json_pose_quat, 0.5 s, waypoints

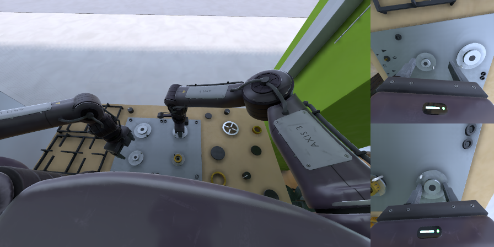R 456 103 900, 0 -1 -100, 97 22 0, 53. L 292 324 955, 0 0 -100, 100 -9 0, 86. Base. Head 10 58. Camera 123 15 1532, 52 9 -85, 17 -98 0
{"right": {"position": [0.456, 0.103, 0.900], "rotation": [0.003, 0.623, 0.782, -0.001], "gripper": 0.053}, "left": {"position": [0.292, 0.324, 0.955], "rotation": [0.000, -0.737, -0.676, 0.000], "gripper": 0.086}, "base": [0.000, 0.000, 0.000], "head": [0.174, 1.014]}

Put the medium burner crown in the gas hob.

{"right": {"position": [0.456, 0.102, 0.914], "rotation": [0.002, 0.623, 0.782, -0.002], "gripper": 0.064}, "left": {"position": [0.290, 0.307, 0.955], "rotation": [0.001, -0.736, -0.677, 0.000]}, "head": [0.175, 1.014]}
